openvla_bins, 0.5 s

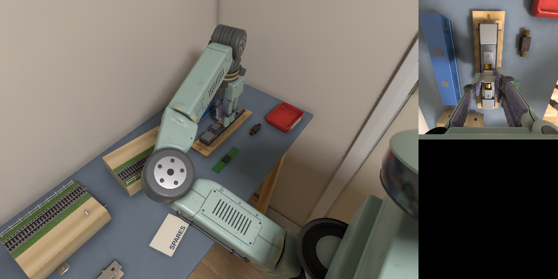R 45 -72 842, -1 67 74, 79 46 -41, 25. Base. Camera 636, 1 -67 -74

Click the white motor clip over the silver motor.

129 134 134 128 128 128 36 128 128 128
